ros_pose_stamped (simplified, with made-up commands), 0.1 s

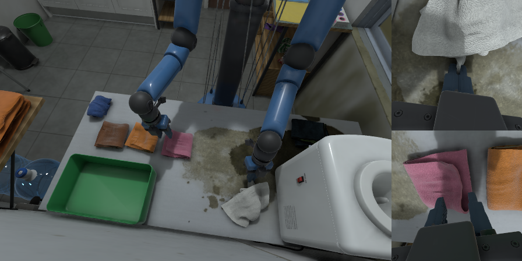R 506 -286 840, 0 22 -97, 1 -97 -22, 36. L 620 100 779, 33 1 -94, 23 -97 7, 3. Base. Camera 823 -121 1540, -45 -5 -89, -15 99 2
right_pose: {position: {x: 0.5056, y: -0.2859, z: 0.8400}, orientation: {x: -0.994, y: -0.004, z: 0.000, w: 0.113}}
right_gripper: {position: 0.0364}
left_pose: {position: {x: 0.6201, y: 0.1004, z: 0.7786}, orientation: {x: 0.978, y: 0.119, z: 0.168, w: 0.017}}
left_gripper: {position: 0.0032}
base: {forward: 0.0000, left: 0.0000, turn_left: 0.000}

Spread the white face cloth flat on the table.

right_pose: {position: {x: 0.5052, y: -0.2859, z: 0.8403}, orientation: {x: -0.994, y: -0.004, z: 0.000, w: 0.114}}
left_pose: {position: {x: 0.5964, y: 0.0923, z: 0.7874}, orientation: {x: 0.982, y: 0.110, z: 0.151, w: 0.016}}
left_gripper: {position: 0.0000}
base: {forward: 0.0000, left: 0.0001, turn_left: 0.000}
